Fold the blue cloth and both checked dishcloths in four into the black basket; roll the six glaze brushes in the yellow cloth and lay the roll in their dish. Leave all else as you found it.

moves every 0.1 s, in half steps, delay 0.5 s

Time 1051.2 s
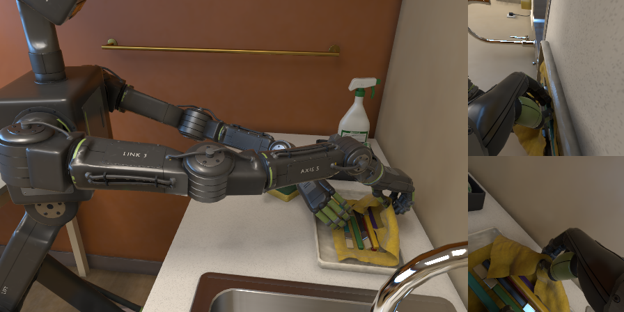C527 R590623425521597513594476524000t516545622i522558625m504555624r488552622l473555609e485582388 L562642429572569489501514599010t515464623i520440624m504438625r488440621l473439609e466603498

L497508505498500501500t501494498i500509498r500502500l500502500
L497508505498500501500t502489495i500512496m500504499r500502500l500502500
Lt501493497i500510497m500502500r500502500l500502500
Lt502488494i499512495m500503499r500502500l500502500
L497508505t502487493i499513495m500504498
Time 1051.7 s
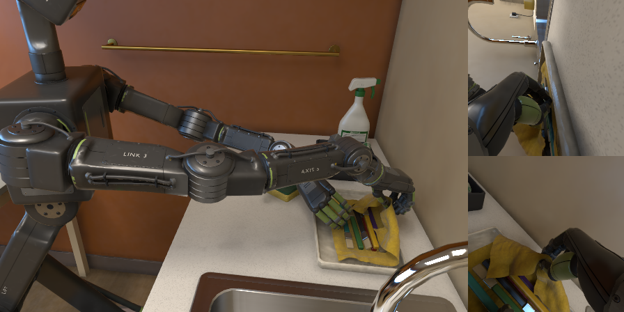C527 R590623425521597513594476524000t516545622i522558625m504555624r488552622l473555609e485582388 L562642429572569488501517599000t516450619i520442624m504444623r488443621l473441609e466604498

hold
Lm501503499
Lt500509505i501502501m500501502r500504500l500505500
Lr500505500
Lt500506504i501504500m500502501r500505500l500506500
Lt500500502i500506500m500504501r500504500
Lt500497501m500504501r500502500
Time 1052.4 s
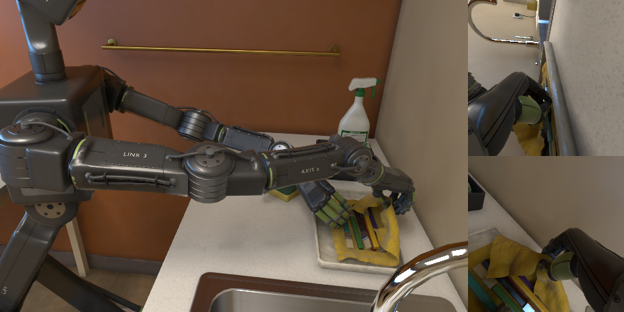C527 R590623425521597513594476524000t516545622i522558625m504555624r488552622l473555609e485582388 L562642429571569486501519598000t515449619i520442624m504446623r488447621l473444609e466605498

Lt500496500i500507499m500505500
Li501508498
Lt501487496i500510497m501506498
L496510507t502476490i499516494m501508496
Lt504468485i498520491m501510494
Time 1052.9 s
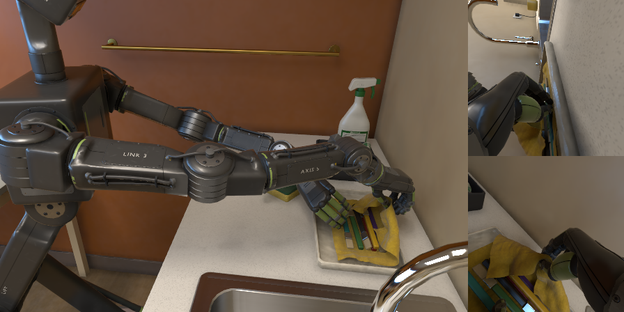C527 R590623425521597513594476524000t516545622i522558625m504555624r488552622l473555609e485582388 L562641429571568486501519598000t515457624i521444626m504448625r487452622l472451610e466605498

hold
hold
Lm502507496
Lt505473487
hold
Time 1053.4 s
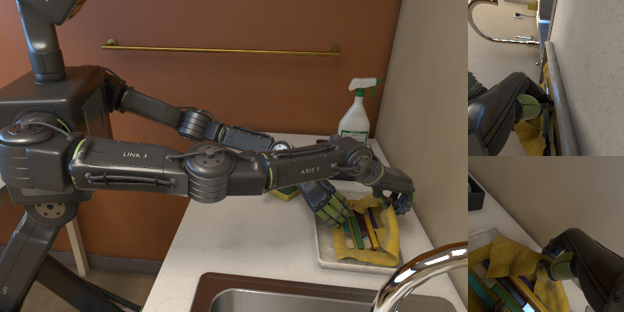C527 R590623425521597513594476524000t516545622i522558625m504555624r488552622l473555609e485582388 L562641429572568486501519598000t515454625i522447626m504453626r487453622l473451609e466604498

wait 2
L497496503503500503500t505474487
L497494505505498505500t503484493i500515495m502503498r500498500l500498500
L499492506505498503500t502504499i500501498m501491501r499491500l499493500e508480502
L497488505t501508500i500502498m501494500r500494500l500494500e507478504
L495488505500502498500t500516500i499492499m500487500r500489500l499489500
L495488503499504498500t500508501i500497499m500494500r500496500l500495500
L495496503500504500500t500513500i500489500m500488500r500489500l500490500
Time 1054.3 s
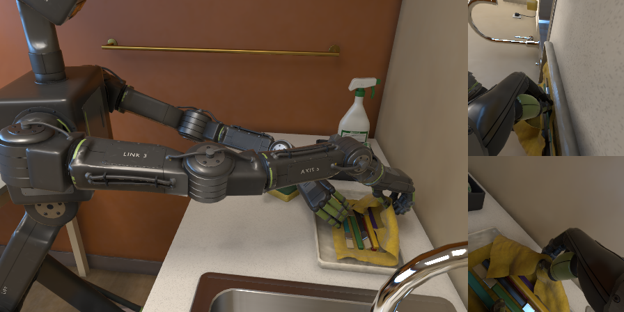C527 R590623425521597513594476524000t516545622i522558625m504555624r488552622l473555609e485582388 L562641429571569486501518598000t514451624i520446627m503454625r487453622l473451609e466604498

L496496501504502499500t500506500i500495500m500494500r500494500
L496496501506500500500t500510500i500491500m500491500r500490500l500492500
L496496501506500500500t500505500i500495500r500495500l500494500
L494498500504500499500t500507500i500493500m500493500r500493500l500492500
L494498500504500499500
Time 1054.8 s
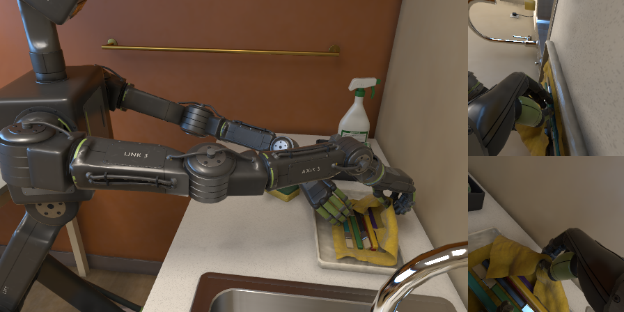C527 R590623425521597513594476524000t516545622i522558625m504555624r488552622l473555609e485581388 L562640430570570487501516599007t515464624i521442625m504442625r487442622l472440609e467601499

L496496501504500499500t500507500i500494500m500494500r500494500l500493500e505486497
Li500495500m501495500r500495500e507484498
L497496503502498499500t500506500i500494500m501494500r500494500l500494500
Lt501505500i500495500m500495500r500495500
L496496501502500500500t501506500i500494500m500495500r500494500l500495500
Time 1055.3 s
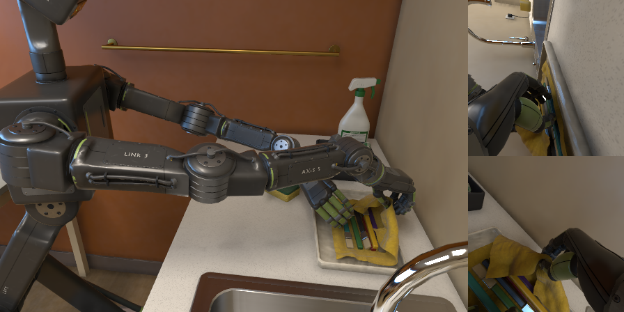C527 R590623425521597513594476524000t516545622i522558625m504555624r488552622l473555609e485581388 L562640430570570490502512599029t515475624i521431625m504431625r487431622l472429609e468599499

Lt500505500i500495500m500495500l500496500
L494498500502500499500t500505500i500496500m500496500r500496500l500496500
L494502500502500499500
L496504501e502496492
L496504501e502494492
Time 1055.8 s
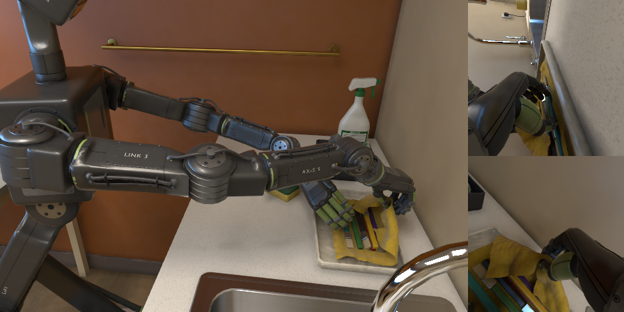C527 R590623425521597513594476524000t516545622i522558625m504555624r488552622l473555609e485582388 L562640430571570492502509600046t515483624i521422625m504422625r487422622l472420610e469597499

hold
hold
L495498503
hold
hold
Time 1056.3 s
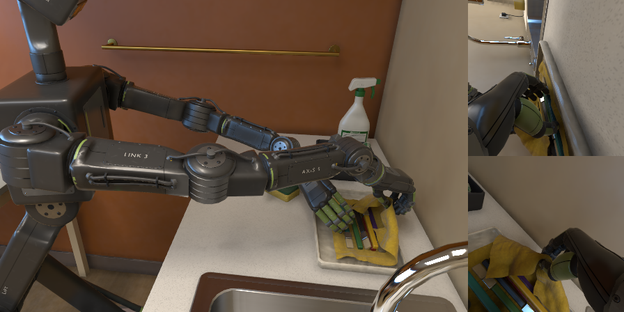C527 R590623425521597513594476524000t516545622i522558625m504555624r488552622l473555609e485582388 L562641430571570493502507600058t515490624i521417625m504417625r487416622l472414610e469596499

hold
L496498501500502500500
L496502501500506500500
L496504499500508500500
L496508499500510500500
L496508501500508500500
L496508501
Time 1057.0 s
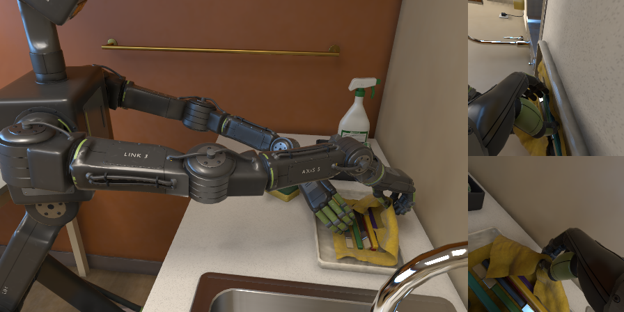C527 R590623425521597513594476524000t516545622i522558625m504555624r488552622l473555609e485582388 L562641430571570493502507600058t515490624i521417625m504417625r487416622l472414610e469596499

Lt503499501i501499500
Lt504499501
Li501498500
L495506503
Lt505499500
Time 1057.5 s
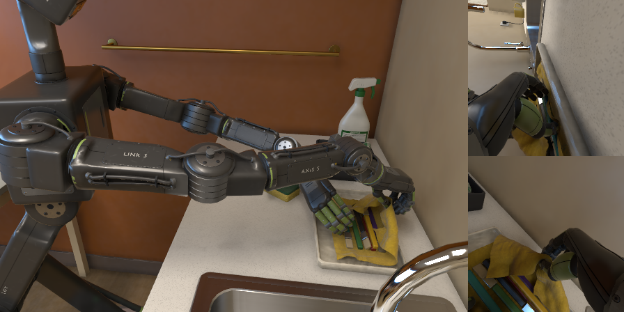C527 R590623425521597513594476524000t516545622i522558625m504555624r488552622l473555609e485582388 L562642429570570489509507599058t513490624i520418625m504417625r487416622l472414610e468597496

Lt506499500
L496504501i502498501
Lt507499500i502498501
hold
hold
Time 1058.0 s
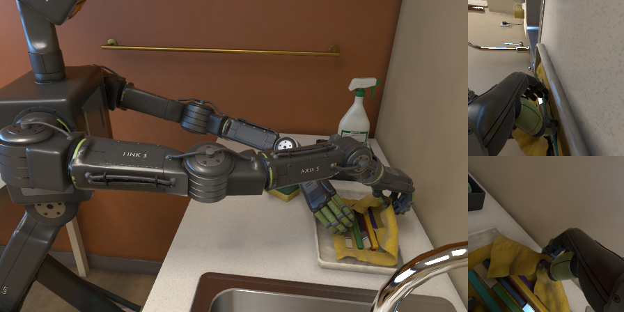C527 R590623425521597513594476524000t516545622i522558625m504555624r488552622l473555609e485582388 L562642429571570488509507599058t512490624i520417625m504417625r487416622l472414610e468597496

Lt504498500i501499500r500504500l500504500
Lt502490500i500504500m500502500r500505500l500506500
Lt502482498i500508499m500504499
Lt503478497i500511499m500506499r500503500
L495506503i500511499m500506500r500504500l500503500
Lt501495499m500506500r500506500l500506500
L496506507t500501501r500506500
Lt500506502i501503500m500501500r500502500l500502500
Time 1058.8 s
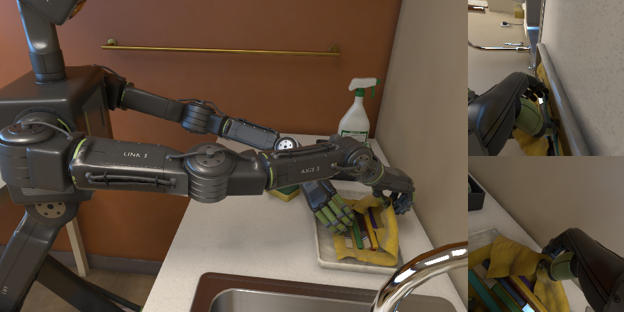C527 R590623425521597513594476524000t516545622i522558625m504555624r488552622l473555609e485582388 L562642429571570488509507599056t514488624i521417626m504417625r487420622l473418610e469597496

L496506507500500502500t500510502i501501500m500499501r500498500l500498500
Lt500512502i501500500m500498501r500496500l500496500
L497508505t501509502i501502501m500500501r500498500l500498500
Lt502508501i502502500
L496508507500498500500t502503501i502503500m500503500r500503500l500502500
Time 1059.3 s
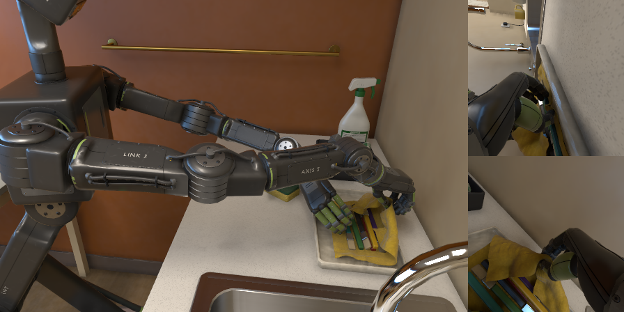C527 R590623424521597513594476524000t516545622i522558625m504555624r488552622l473555609e485582388 L562642428570570488510508599029t515469622i519424625m504426624r487427622l473425610e468597495

Lt503492499i501504499m500502499r500506500l500506500
L496508507500500502500t503483497i501508499m500504499
Lt504474493i500514497m500505498
L497508505500500502500t504476492i500516497m500507498r500502500l500502500
Lt502484494i501515497m500506499r500503500l500503500
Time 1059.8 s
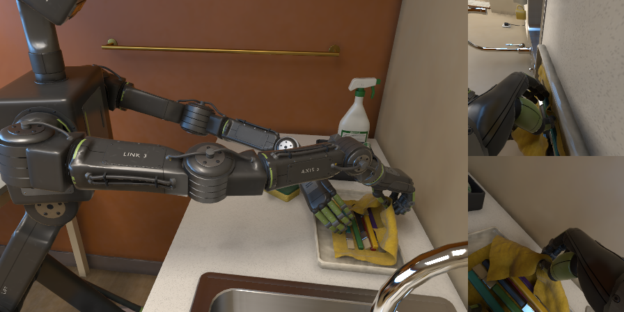C527 R590623425521597513594476524000t516545622i522558625m504555624r488552622l473555609e485582388 L562642428570570487510509599039t513479624i520425626m504425626r487424622l473423610e468597495

L496506507500500500500t501493498i501511498m500505500r500504500l500504500
Lt500499501m500504500r500505500l500505500
L496508509500498502500t500502502i501505499r500505500l500505500
L496508509498498501500t499504503i501504500m500502500r500504500l500504500
Lt499505503r500503500l500503500
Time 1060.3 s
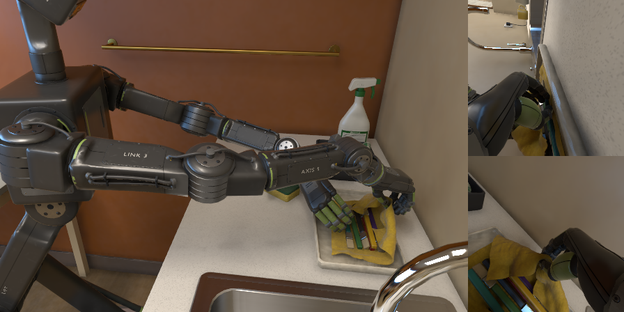C527 R590623425521597513594476524000t516545622i522558625m504555624r488552622l473555609e485582388 L562642428570570485509511599008t516455618i519433624m504432623r487431622l473429610e468598495

L496508509500500502500t500503502r500502500
L496508507500500502500t500499500i500506499m500502500r500503500l500502500
L496508507498500501500t501496498i500507498m500503500
L498508508498500501500t501493497i500509498m500503500l500502500
L498508510498500501500t501490495i500511496m500504499r500501500
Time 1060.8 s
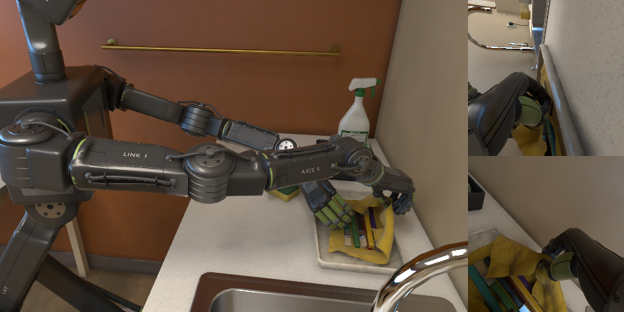C527 R590623424521597513594476524000t516545622i522558625m504555624r488552622l473555609e485582388 L562642428570570484509514599000t517451618i520438623m504438623r487437622l473436610e468599496

L496508507498498501500t501490496l500502500
L496508507496498501500t501491496i500511496m500503499r500501500
L496508507496500501500t501491496r500502500l500502500
Li500512496
L496506507t502491496m500502500
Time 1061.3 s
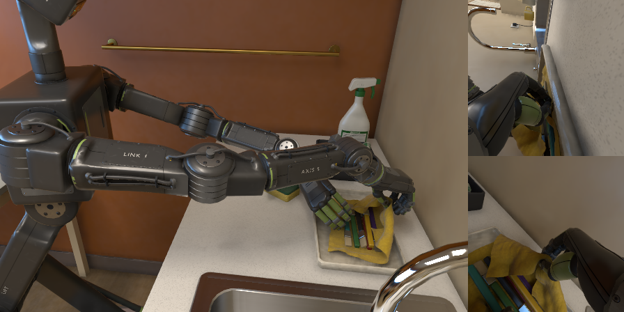C527 R590623424521597513594476524000t516545622i522558625m504555624r488552622l473555609e485582388 L562642428569570481510517598000t517451618i520440624m504441623r487441622l473439610e468600495

Lr500501500l500501500
L497508505i501513496m500503499
Lt502491496i501514496r500501500l500501500
L497508505m500503499r500501500l500501500
Lt502490495i500514495r500502500l500502500
